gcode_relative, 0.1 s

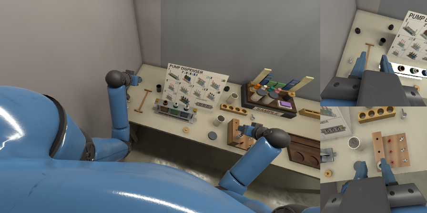R 477 -348 1003, 50 2 -86, 2 -100 -1, 36. L 543 313 1122, 71 2 -71, 3 -100 0, 38. Base. Head 18 58. Camera 96 21 1653, 50 16 -85, 31 -95 0

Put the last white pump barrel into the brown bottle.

T1 G91 G1 X-1.7 Y-5.3 Z-5.9
